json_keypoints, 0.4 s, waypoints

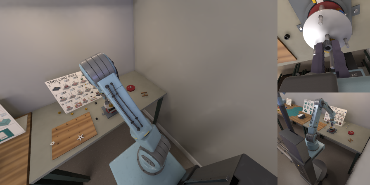R 556 33 921, -1 0 -100, -8 -100 0, 14. Base. Camera 5 135 1512, 57 -44 -70, -61 -79 0
{"arm": {"points": [556.7, 32.8, 1041.4, 557.1, 49.5, 921.3, 554.2, 15.7, 921.4]}, "base": [0.0, 0.0, 0.000]}

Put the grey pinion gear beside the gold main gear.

{"arm": {"points": [557.0, 32.5, 1030.7, 556.8, 42.3, 910.7, 555.0, 22.1, 910.7]}}
